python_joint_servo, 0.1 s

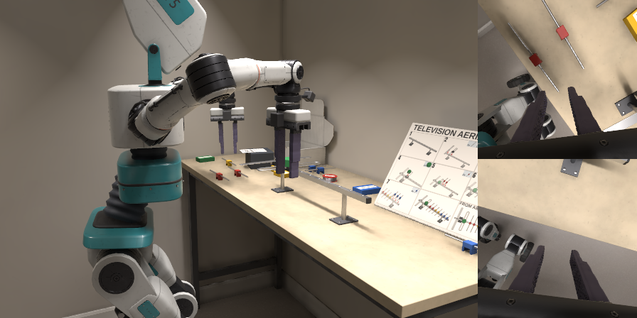R joints 137 60 -123 111 -66 90 25, 400 -299 180, 0 0 -100, 35 -94 0, 46. L joints 112 68 -97 129 104 -94 139, 342 267 134, 2 -2 -100, 98 -20 2, 38. Torso joints 309. Base. Camera 59 -1364 452, 19 96 -21, 98 -20 -1
right.servo_j([2.383, 1.040, -2.154, 1.944, -1.160, 1.570, 0.429])
right.gripper.move(0.046)
left.servo_j([1.951, 1.189, -1.696, 2.248, 1.815, -1.638, 2.425])
left.gripper.move(0.038)
torso.move(0.309)
base.move(0.000, 0.000, 0.000)

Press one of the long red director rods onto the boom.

right.servo_j([2.383, 1.039, -2.154, 1.945, -1.161, 1.570, 0.429])
left.servo_j([1.898, 1.368, -1.741, 2.309, 1.718, -1.630, 2.559])
